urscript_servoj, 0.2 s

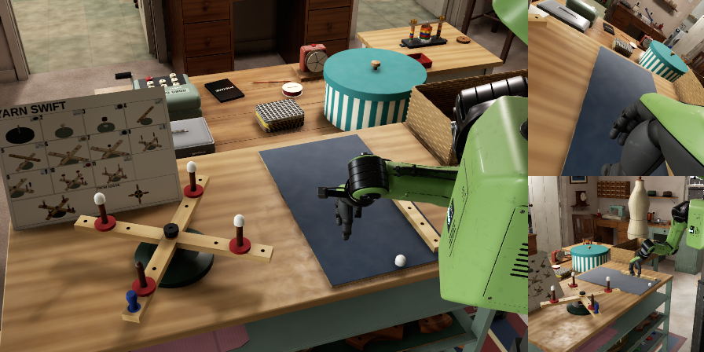R joints -24 36 140 -114 94, 272 -336 124, -1 8 -100, 19 -98 -8, 34, tips 15 22 124, 23 71 125, 6 71 125, -10 40 66. Torso joints 845. Base. Camera 260 586 947, 16 -78 -60, -98 -21 1
servoj([-0.4119, 0.6198, 2.4372, -1.9882, 1.6431])
rq_move(166)
set_thumb([0.015, 0.022, 0.124])
set_index([0.023, 0.071, 0.125])
set_middle([0.006, 0.071, 0.125])
set_ring([-0.010, 0.040, 0.066])
set_torso([0.845])
set_base([0.000, 0.000, 0.0000])

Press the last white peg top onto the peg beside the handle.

servoj([-0.5209, 0.6406, 2.4290, -1.9919, 1.8381])
set_middle([0.007, 0.071, 0.125])
set_base([0.000, 0.000, -0.0001])
